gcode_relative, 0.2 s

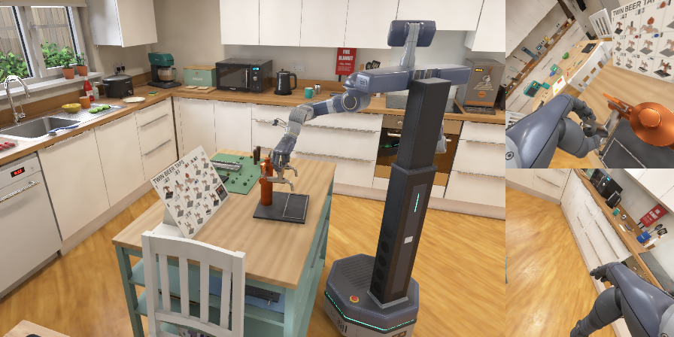R 330 -405 255, 0 0 -100, 100 0 0, 96, tips 15 -12 123, 21 106 124, 4 106 125, -13 107 122, -28 104 102. L 55 587 249, -2 -1 -100, 53 -85 0, 26, tips 16 -26 124, 24 -66 126, 6 -67 125, -10 -43 56, -22 -41 51. Base. Camera -1194 1184 877, 85 -32 -42, -35 -94 0

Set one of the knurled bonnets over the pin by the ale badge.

T1 G91 G1 X-0.1 Y0.3 Z0.1
T2 G91 G1 X-0.1 Y0.1 Z0.3 A0.0 B0.0 C-20.0 S10.9
